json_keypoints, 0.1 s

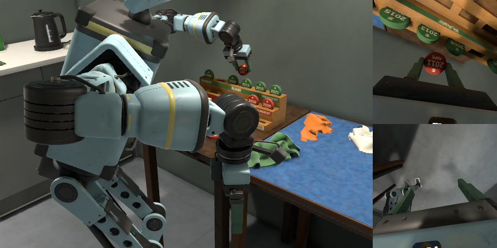R 336 -507 957, 0 0 -100, 0 -100 0, 110. L 489 497 955, 35 38 -86, -82 56 -8, 53. Base. Camera 261 -1139 1442, -2 91 -42, 100 1 -4
{"right": {"points": [335.6, -506.9, 1077.0, 335.6, -441.8, 957.0, 335.6, -571.8, 956.9]}, "left": {"points": [447.7, 451.5, 1057.7, 459.3, 517.9, 952.0, 519.1, 476.8, 957.8]}, "base": [0.0, 0.0, 0.000]}

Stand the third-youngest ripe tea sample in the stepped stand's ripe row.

{"right": {"points": [335.6, -506.9, 1076.7, 335.6, -441.9, 956.7, 335.7, -571.9, 956.7]}, "left": {"points": [418.4, 401.0, 1048.4, 451.0, 483.9, 962.2, 499.8, 445.0, 965.9]}, "base": [-0.1, 0.1, 0.000]}
